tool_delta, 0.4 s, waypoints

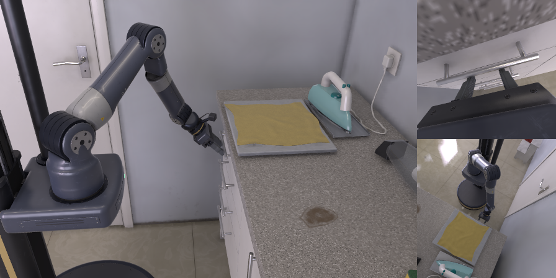R 57 799 1239, 69 72 6, 9 0 -100, 55. Camera 821, 0 52 85, 100 -1 0

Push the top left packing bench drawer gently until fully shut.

R498500497500501501540
